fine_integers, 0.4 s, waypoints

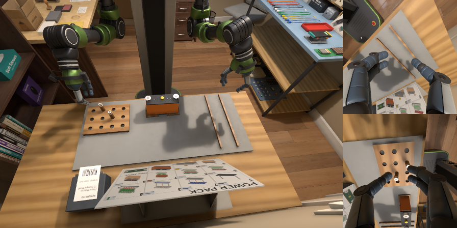R 449 -320 164, 0 0 -100, -100 -1 0, 32, tips 0 -25 146, 12 24 147, -12 24 146. L 451 315 179, 0 -1 -100, 71 71 -1, 50, tips 0 34 146, 12 -33 146, -12 -33 147. Base. Camera 904 -34 688, -54 9 -84, 12 99 3
44929,-32010,16403,-22351,22024,-17,3233,0,-2530,14550,1152,2404,14666,-1151,2422,14628,45083,31545,17895,12032,28978,-151,4978,0,3410,14550,1152,-3292,14645,-1151,-3264,14658,0,0,0

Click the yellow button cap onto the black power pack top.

44921,-32026,16398,-22355,22028,-20,3272,0,-2515,14503,1151,2465,14609,-1151,2519,14594,45118,31941,17921,12033,28996,-43,4987,0,3417,14545,1151,-3277,14636,-1151,-3275,14651,1,-2,-1
